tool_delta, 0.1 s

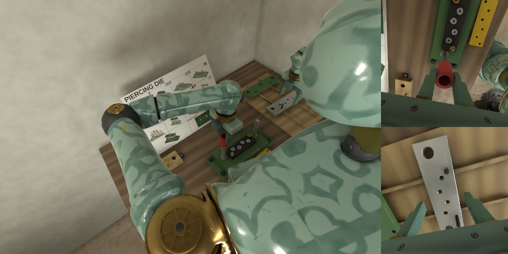R 387 726 697, 0 100 0, 53 0 -85, 72. L 52 608 408, -1 100 -1, 57 0 -82, 29. Base. Camera 779, -9 79 61, 99 12 0

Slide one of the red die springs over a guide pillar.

R500500500 L500500512500500500471 B500500500
